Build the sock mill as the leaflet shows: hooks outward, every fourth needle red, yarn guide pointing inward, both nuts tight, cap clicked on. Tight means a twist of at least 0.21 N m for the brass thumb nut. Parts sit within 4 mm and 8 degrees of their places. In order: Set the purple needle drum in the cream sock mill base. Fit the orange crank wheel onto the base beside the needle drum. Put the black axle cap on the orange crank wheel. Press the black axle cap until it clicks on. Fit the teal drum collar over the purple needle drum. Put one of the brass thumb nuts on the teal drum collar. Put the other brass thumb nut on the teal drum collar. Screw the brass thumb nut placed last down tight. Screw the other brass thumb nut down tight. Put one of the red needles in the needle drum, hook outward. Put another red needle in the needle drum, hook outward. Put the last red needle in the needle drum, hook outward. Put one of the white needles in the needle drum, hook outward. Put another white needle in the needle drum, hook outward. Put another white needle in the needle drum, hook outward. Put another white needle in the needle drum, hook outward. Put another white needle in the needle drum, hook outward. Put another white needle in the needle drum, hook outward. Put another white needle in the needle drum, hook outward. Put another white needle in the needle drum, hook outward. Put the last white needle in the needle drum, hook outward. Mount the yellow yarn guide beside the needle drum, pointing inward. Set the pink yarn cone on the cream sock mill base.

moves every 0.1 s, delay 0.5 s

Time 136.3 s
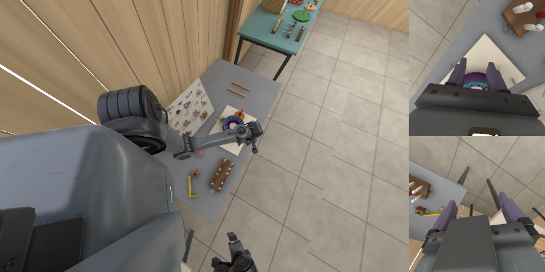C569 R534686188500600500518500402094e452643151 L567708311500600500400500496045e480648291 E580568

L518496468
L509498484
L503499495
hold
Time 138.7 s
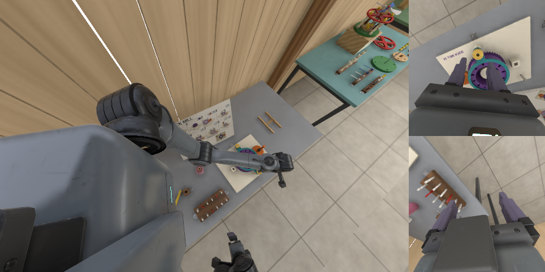C569 R534686188500600500518500402094e452643151 L588703275500600500400500496045e498642283 E580568

L500511500
L500521500
L499524499500499500500
L500523499
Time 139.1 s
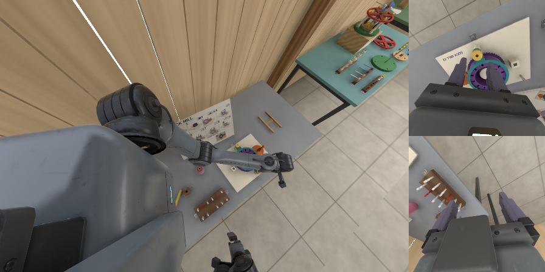C569 R534686188500600500518500402094e452643151 L588703275500600500400500496045e498642283 E580568

L500521500
L500518500
L500511500
hold
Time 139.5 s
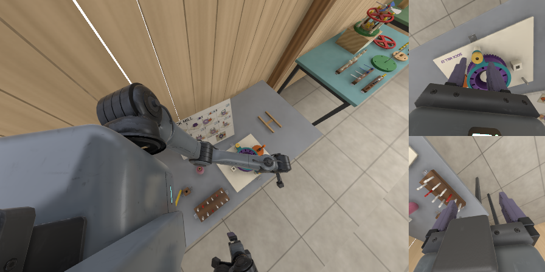C569 R534686188500600500518500402094e452643151 L588710275500600500400500496045e499642282 E580568

hold
L500500500500500500460
L500500500500500500460
L500500500500500500460
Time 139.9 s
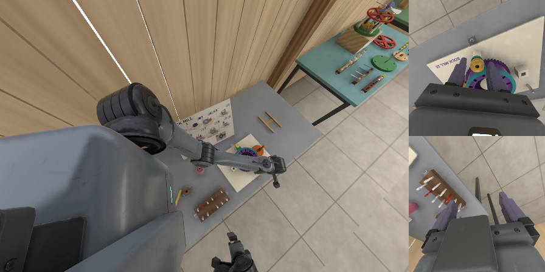C569 R534686188500600500518500402094e452643151 L588718275500600500400500495045e501641282 E580568

L500500500500500500462
hold
hold
hold
hold
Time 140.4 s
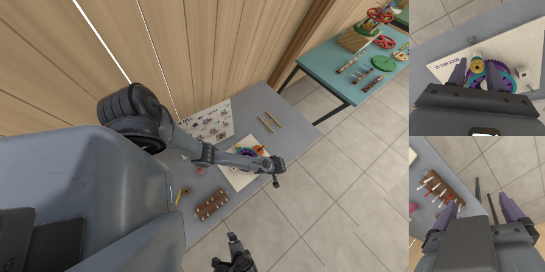C569 R534686188500600500518500402094e452643151 L588718275500600500400500496031e500641282 E580568

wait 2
L501500500500524499500
L501501500500548499500
L501501500500555500500
L501501500500556500500
L500501500500556499500
L500501500500556499500
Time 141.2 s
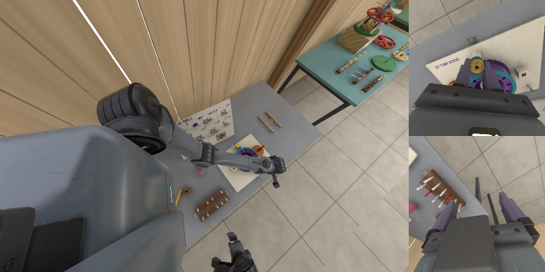C569 R534686188500600500518500402094e452643151 L588718275500600500400500501028e500641282 E580568

L500501500500556500500e513492516
L500501500500556500500
L500501500500556500500
L500501501500556500500
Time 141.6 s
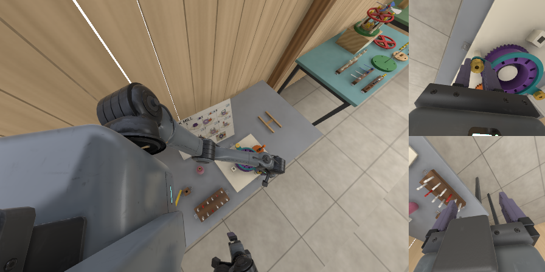C569 R534686188500600500518500402094e452643151 L588718275500600500433500575028e502640288 E580568

L500501501500556500500
L500501501500556500500
L500501501500556500500
L500501501500556500500
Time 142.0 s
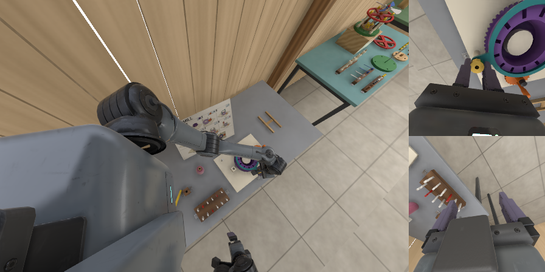C569 R534686188500600500518500402094e452643151 L588718275500600500512500599028e508637294 E580568

L500501501500556500500
L500501501500556500500
L501501501500556500500
L501501501500556500500
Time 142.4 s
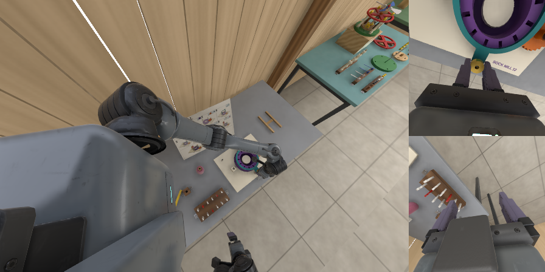C569 R534686188500600500518500402094e452643151 L588718274500600500583500556028e515631299 E580568

L501501501500555499500
L501500501500556499500
L501500501500556499500
L501500501500556499500
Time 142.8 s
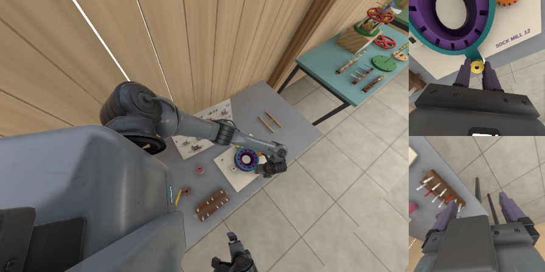C569 R534686188500600500518500402094e452643151 L588718274500600500597500475028e521625302 E580568

L501500501500556500500
L502500501500556500500
L502500501500556499500
L501500501500556499500
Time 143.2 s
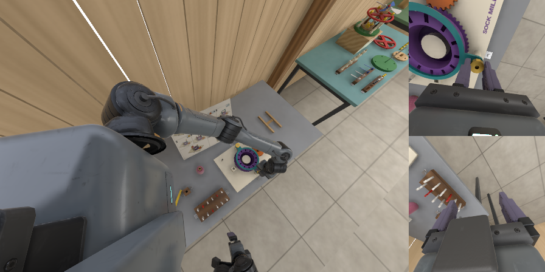C569 R534686188500600500518500402094e452643151 L588718274500600500545500411028e525620303 E580568

L501500500500556500500
L501500500500556500500
L501500500500556500500
L501500500500552500512
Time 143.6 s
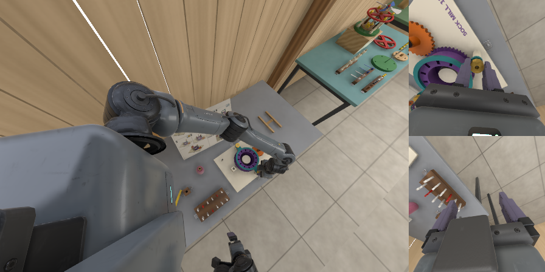C569 R534686188500600500518500402094e452643151 L588718275499600500462500407028e529615304 E580568

L501500500500531500500
L501500500500510500500
hold
hold
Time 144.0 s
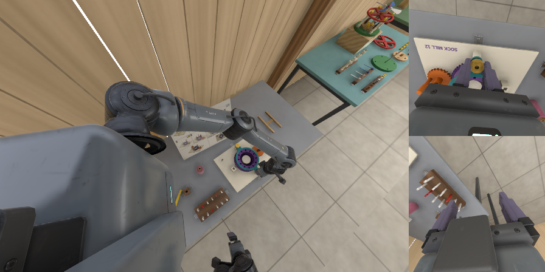C569 R534686188500600500518500402094e452643151 L588718275500600500405500468028e532610303 E580568

hold
L499500500500496500500
L499500500500475500500e495508502
L500500500500453500500
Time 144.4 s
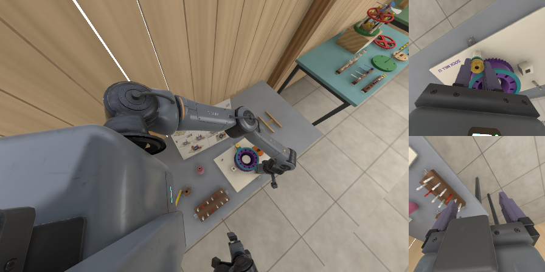C569 R534686188500600500518500402094e452643151 L588718275500600500400500506035e533609303 E580568

L499501501500444500500
L500500500500442500500
L500500500500441500500
L500500500500442500500
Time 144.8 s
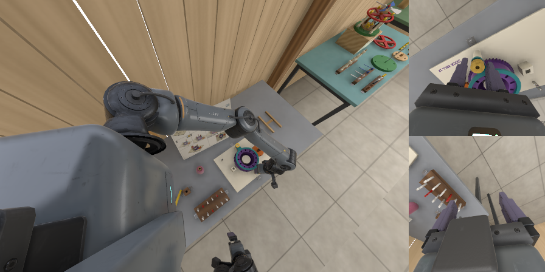C569 R534686188500600500518500402094e452643151 L588718275500600500400500498040e532610304 E580568

L500501501500442500500
L500500500500442500500
L500500499500442500500
L500500499500442500500
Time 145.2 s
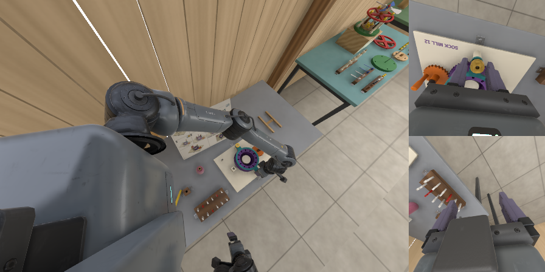C569 R534686188500600500518500402094e452643151 L588718275500600500436500423040e529615304 E580568

L500500500501441500500
L500500500501442500500e488514496
L500501499500442500500
L499501500500442500500
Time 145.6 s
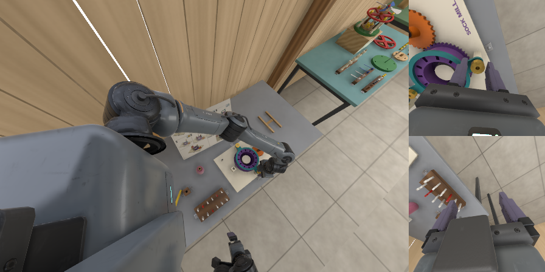C569 R534686188500600500518500402094e452643151 L588718275500600500520500402040e526619303 E580568

L501500500500442499500
L501500500500442499500
L500500500500442500500
L500500500500442500500
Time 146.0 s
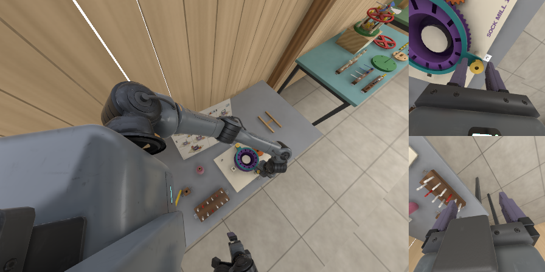C569 R534686188500600500518500402094e452643151 L588718275500600500589500454040e521625302 E580568

L500500500500442500500
L499501499500442500500
L500500500500442500500
L500500500500442500500
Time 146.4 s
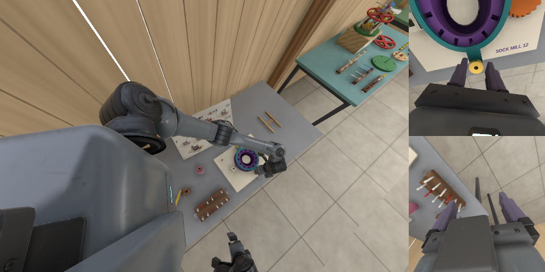C569 R534686188500600500518500402094e452643151 L588718275500600500591500541040e515631299 E580568

L500500500501443500500
L500500499501443500500
L501500500500443500500
L501500500500442499500
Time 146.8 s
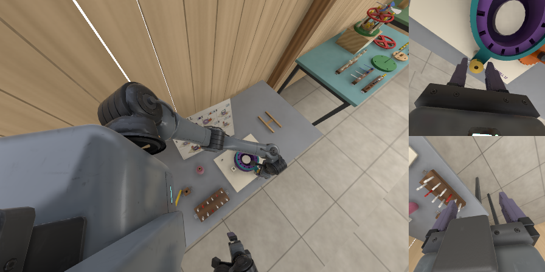C569 R534686188500600500518500402094e452643151 L588718275500600500524500597040e508637294 E580568

L500500500501442499500
L500500500501447500460
L500500500500467500500
hold
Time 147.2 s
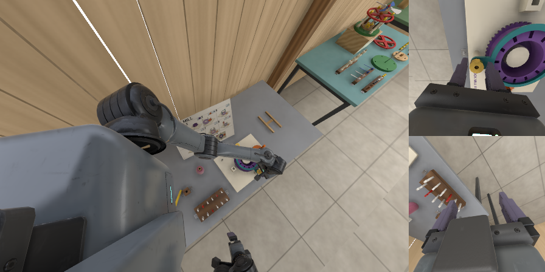C569 R534686188500600500518500402094e452643151 L588718275499600500439500580040e502640287 E580568

L500500501501499500500
hold
hold
hold
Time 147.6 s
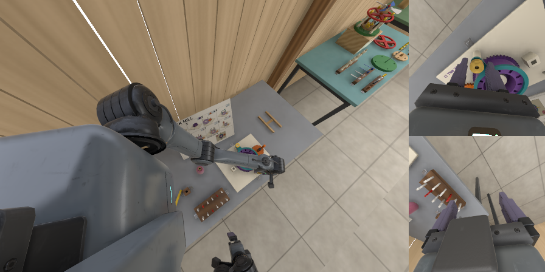C569 R534686188500600500518500402094e452643151 L588718275500600500401500510040e500641282 E580568

hold
L501500500500524500500
L501500500500548500500
L501500500500555500500
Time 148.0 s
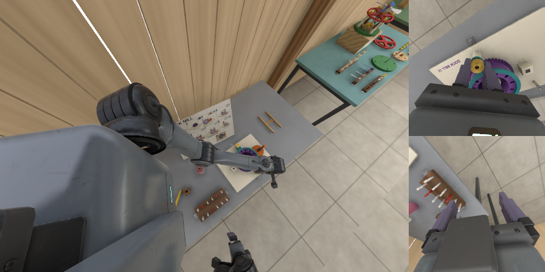C569 R534686188500600500518500402094e452643151 L588718275500600500400500506028e500641282 E580568

L500500500500555500500
L500500500500556500500
L500500500500557500500e512493516
L500500500500556500500
L500500500500556500500
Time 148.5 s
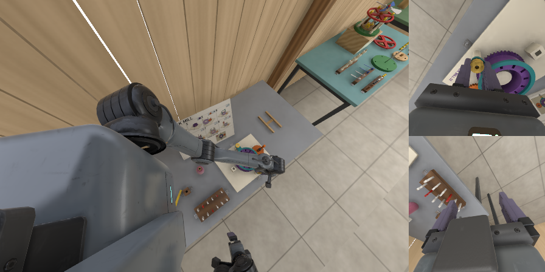C569 R534686188500600500518500402094e452643151 L588718275500600500419500558028e501641286 E580568

L500500500500556500500
L500500501500556500500
L500500501500556500500
L500500501500556500500
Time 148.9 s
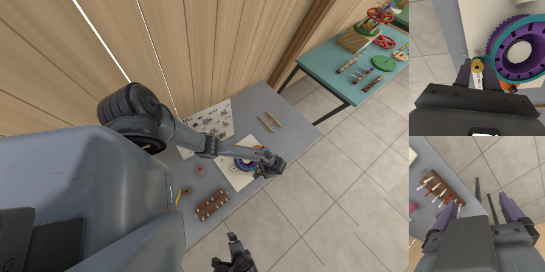C569 R534686188500600500518500402094e452643151 L588718275500600500490500600028e506638292 E580568

L500500501500556500500
L500500501500556500500
L500500501500556500500
L501500502500555500500
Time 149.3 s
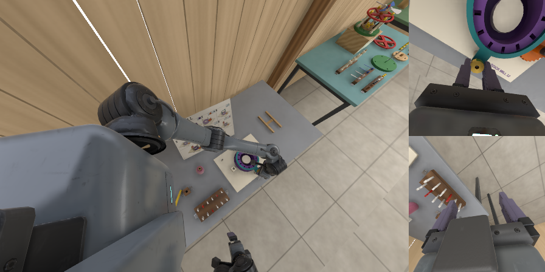C569 R534686188500600500518500402094e452643151 L588718274500600500569500573028e513633297 E580568

L501500502500555500500
L501500502500556499500
L501500502500556499500
L501500501501556499500
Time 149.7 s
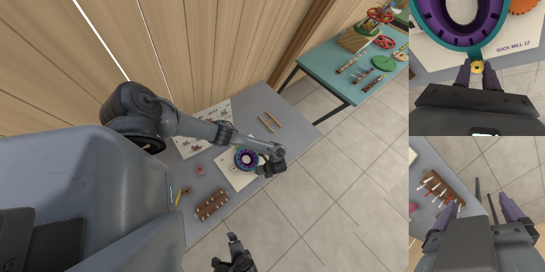C569 R534686188500600500518500402094e452643151 L588718274500600500600500496028e519627301 E580568

L501500501501556499500
L502500501500556500500
L502500501500556500500
L502500501500556499500
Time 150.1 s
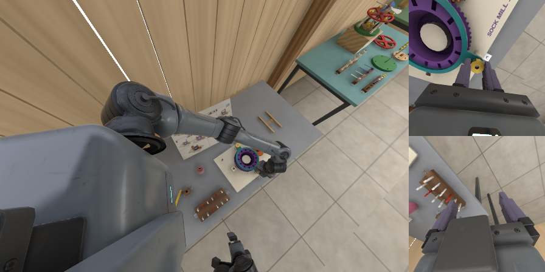C569 R534686188500600500518500402094e452643151 L588718274500600499563500422028e524621303 E580568

L502500501500555499500
L501500501500555499500
L501500500500556500500
L501500500500556500500
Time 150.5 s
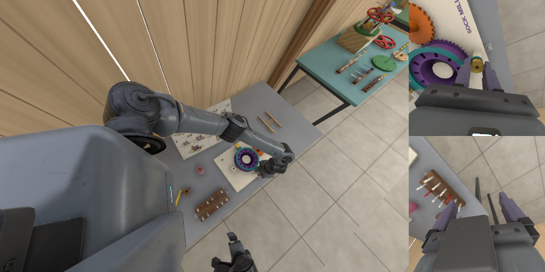C569 R534686188500600500518500402094e452643151 L588718275499600500482500402028e528616303 E580568

L501500500500555500500
L501500500500552500512
L501500500500532500500
hold
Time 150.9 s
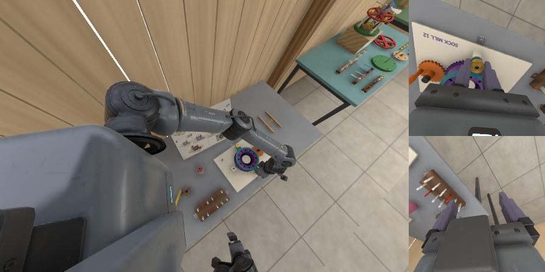C569 R534686188500600500518500402094e452643151 L588718275500600500414500448028e531612303 E580568

L501500500500501500500
hold
L499500500500500500500
L499500500500496500500
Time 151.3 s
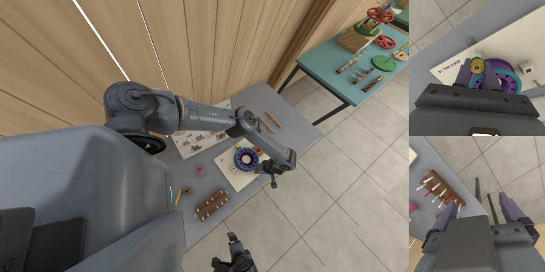C569 R534686188500600500518500402094e452643151 L588719275500600500401500516028e534608303 E580568

L500500500500475500500
L500500500500453500500
L500501500500444500500e491514501
L500501500500442500500
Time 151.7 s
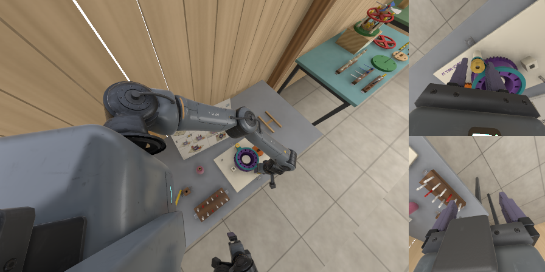C569 R534686188500600500518500402094e452643151 L588718275500600500401500517040e534608303 E580568

L499501500500441500500
L500500500500442500500
L500500500500442500500
L500500499500442500500
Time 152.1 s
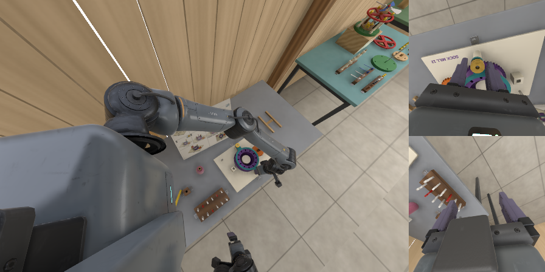C569 R534686188500600500518500402094e452643151 L588718275500600500409500459040e531612303 E580568

L500500500501442500500
L500500500501442500500
L500500500500442499500
L500500500500442499500
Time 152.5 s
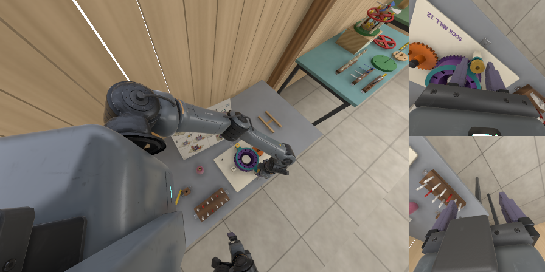C569 R534686188500600500518500402094e452643151 L588718275500600500476499403040e528616303 E580568

L500500500500442500500
L500500499500442500500
L500500499500442500500e486514494
L500501500500442500500
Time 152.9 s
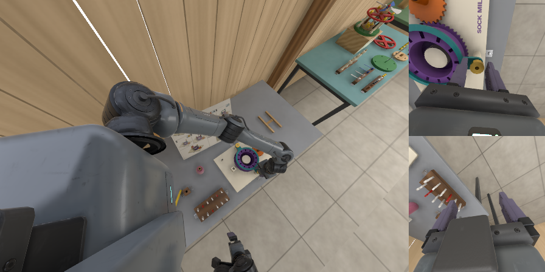C569 R534686188500600500518500402094e452643151 L588718275500600500561500421040e524621303 E580568

L500501500500442500500
L501500500500442500500
L500500500500442500500
L500500500500443500500
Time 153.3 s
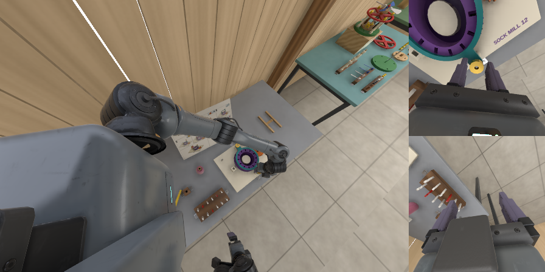C569 R534686188500600500518500402094e452643151 L588718275500600500600500498040e519627301 E580568

L500500500501443500500
L500500500501442500500
L500500499500442499500
L500500500500442499500
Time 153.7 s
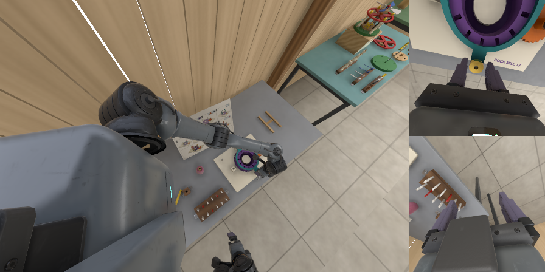C569 R534686188500600500518500402094e452643151 L588719275500600500563500577040e513633297 E580568

L500500500501442500500
L501500500501443500500
L501500500500443499500
L500500500500446499460
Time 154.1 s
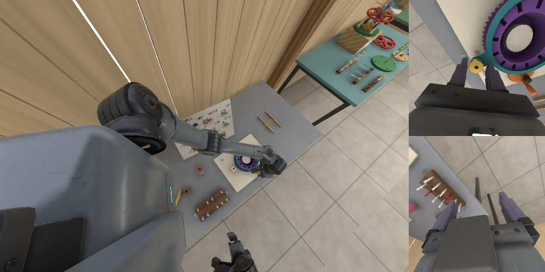C569 R534686188500600500518500402094e452643151 L588719275500600500479500598040e505639291 E580568

L499500500501467500500
L500500500501490500500
L501500501500499500500
hold
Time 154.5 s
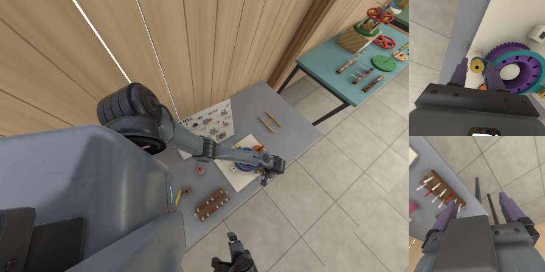C569 R534686188500600500518500402094e452643151 L588719275500600500411500545040e501641285 E580568

hold
hold
hold
L501500501500525500500
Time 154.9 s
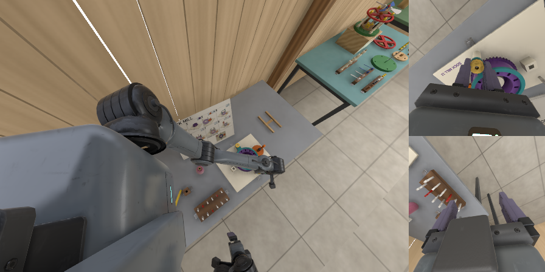C569 R534686188500600500518500402094e452643151 L588719275500600500401500516028e500641283 E580568

L501500501500550500500
L501500501500558499500
L501500501500559499500
L501500501500559499500e512493517
L501500501500559499500
L501500501500560499500
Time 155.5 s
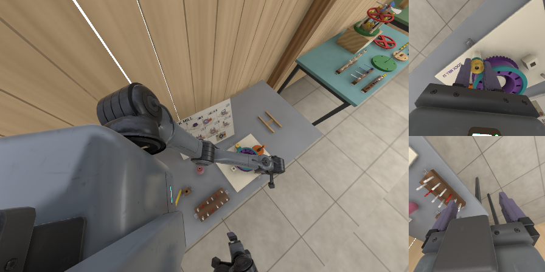C569 R534686188500600500518500402094e452643152 L588719275500600500409500541028e501641285 E580568

L501500501501560499500
L501500500501559500500
L501500500500559500500
L501500500500559500500
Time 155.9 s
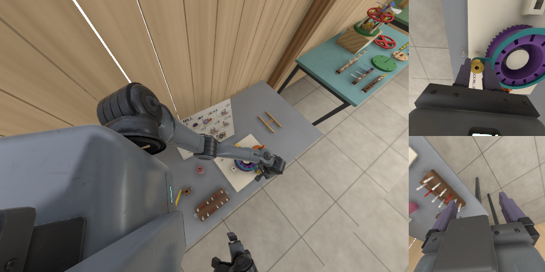C569 R534686188500600500518500402094e452643151 L588719275500600500475500597028e506638292 E580568

L501500500500559500500
L501500500500560500500
L501500500500559500500
L501500500500559500500
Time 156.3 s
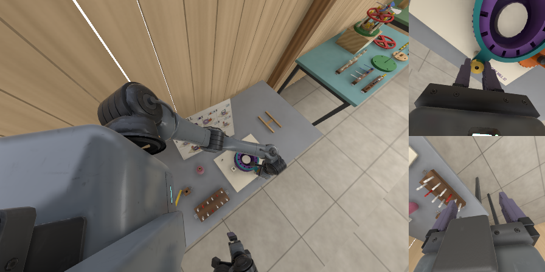C569 R534686188500600500518500402094e452643151 L588719275500600500560500580028e513633298 E580568

L501500500500559500500
L501500500500559500500
L501500501500559500500
L501500501500559500500
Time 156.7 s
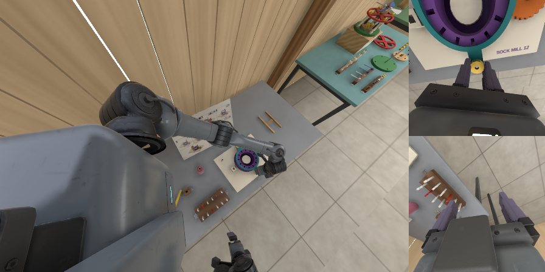C569 R534686188500600500518500402094e452643151 L588719275500600500600500502028e520626301 E580568

L500500501500559500500
L500500501500559500500
L500500501500559500500
L501500501500559500500
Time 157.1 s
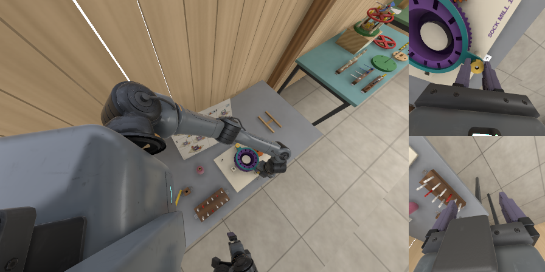C569 R534686188500600500518500402094e452643151 L588719275500600500564500423028e525620302 E580568

L501500501500559500500
L501500501500559500500
L501500501500560500500
L501500501500559500500
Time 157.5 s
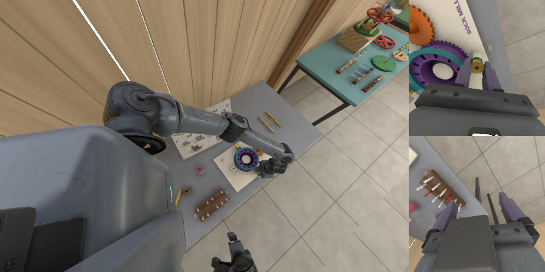C569 R534686188500600500518500402094e452643151 L588719275500600500480500402028e529616303 E580568

L501500501500555500512
L501500501500534500500
L501500501500512500500
hold
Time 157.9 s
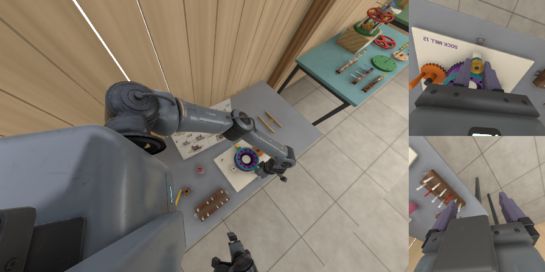C569 R534686188500600500518500402094e452643151 L588719274500600500411500454028e532611303 E580568

hold
hold
L499500500500496500500
L499500500500475500500e495508502
